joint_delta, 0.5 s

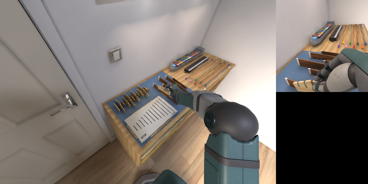R joints -47 43 95 -14 62, 520 549 945, -4 73 -68, 100 4 -2, 0, tips 15 39 125, 21 53 126, 4 55 125. Torso joints 613. Base. Head 52 49. Camera -11 235 1562, 41 52 -75, 78 -62 0

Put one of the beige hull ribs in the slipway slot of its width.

R556452566502446500t501510497i499492497m500498499 B500500500
